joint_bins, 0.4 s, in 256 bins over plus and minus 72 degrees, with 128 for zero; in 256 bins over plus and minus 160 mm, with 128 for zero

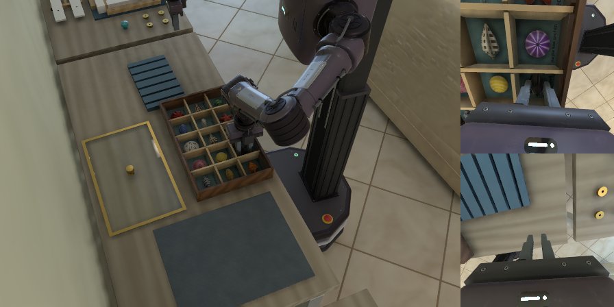R joints 97 80 -110 103 -77 -2 -67, 410 -424 132, 0 0 -100, 0 -100 0, 16. L joints 81 40 -119 119 -62 -22 -103, 314 146 21, 0 0 -100, -100 -2 0, 26. Torso joints 797. Base. Camera 631 1038 1198, -18 -59 -79, -96 28 0

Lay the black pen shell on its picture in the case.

128 128 128 128 128 128 128 37 128 128 128 128 129 127 125 59 128 128 128 128
